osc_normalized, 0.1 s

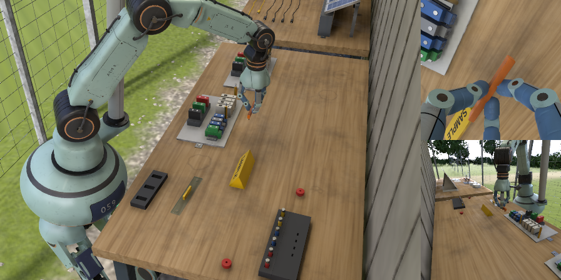R 293 437 129, -3 1 -100, 95 31 -2, 10, tips 0 -11 148, 12 8 147, -11 8 146. Base. Camera 895 -664 935, -46 65 -60, 82 57 0

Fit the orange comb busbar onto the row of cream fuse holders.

[-0.136, 0.092, 0.019, 0.002, -0.001, 0.007, 1.00, 0.000, 0.000, 0.000, 0.000, 0.000, 0.000, 0.000, 0.000, 0.000, 0.000, 0.000, 0.000]
